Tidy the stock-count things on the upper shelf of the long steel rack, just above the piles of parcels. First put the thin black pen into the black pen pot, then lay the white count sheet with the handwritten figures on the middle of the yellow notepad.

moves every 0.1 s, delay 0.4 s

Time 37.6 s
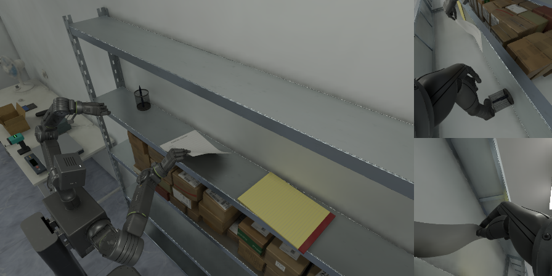C540 R480687452593509537508400505000t511534605i514544606m505537559r492534553l482533548e433706359 L370687531537544582409500541026t513487591i513434591m505463562r491466556l482467550e286719524

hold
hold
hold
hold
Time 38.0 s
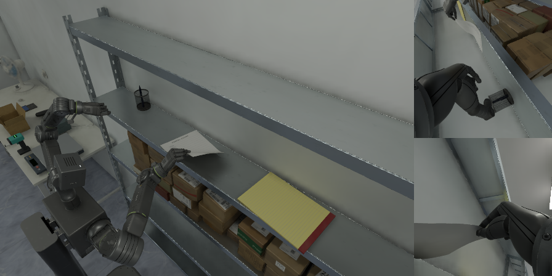C540 R480687452593509537508400505000t511534605i514544606m505537559r492534553l482533548e433706359 L371687531537544582409500541026t513487591i513434591m505463562r491466556l482467550e286719524

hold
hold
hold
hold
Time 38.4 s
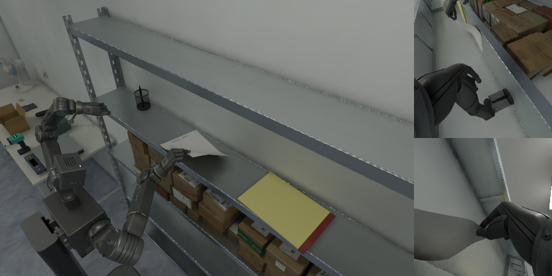C540 R480687452593509537508400505000t511534605i514544606m505537559r492534553l482533548e433706359 L371687531537544582409500541026t513487591i513434591m505463562r491466556l482467550e286719524

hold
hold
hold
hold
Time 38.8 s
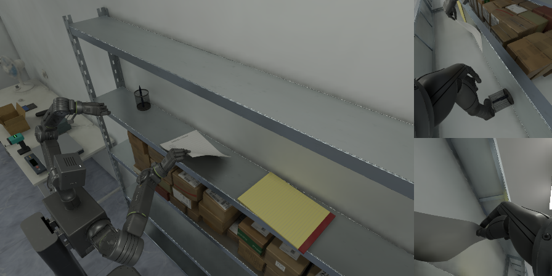C540 R480687452593509537508400505000t511534605i514544606m505537559r492534553l482533548e433706359 L370687531537544582409500541026t513487591i513434591m505463562r491466556l482467550e286719524

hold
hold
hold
R509500489
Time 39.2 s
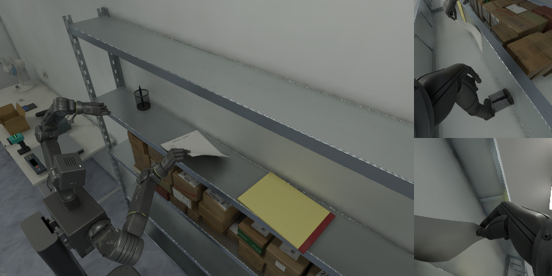C540 R480687452593509537508400505000t511534605i514544606m505537559r492534553l482533548e433706359 L370687531537544582409500541026t513487591i513434591m505463562r491466556l482467550e286719524

R521501479e507519483
R534502467e511531473
R542504459e514540470
R547504455e515546470
